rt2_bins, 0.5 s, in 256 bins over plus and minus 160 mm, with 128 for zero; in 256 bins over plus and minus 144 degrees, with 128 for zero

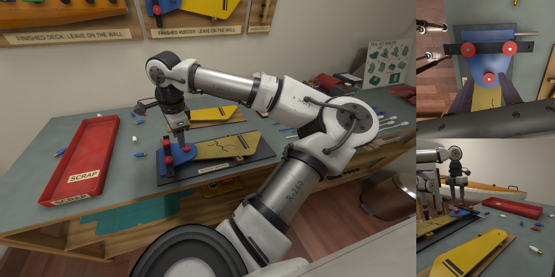R 601 -25 134, 0 1 -100, 98 19 0, 46. Base. Camera 248 -23 475, 68 -20 -71, -29 -96 0

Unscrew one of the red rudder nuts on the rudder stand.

0 134 115 126 128 128 117 148 128 128 128
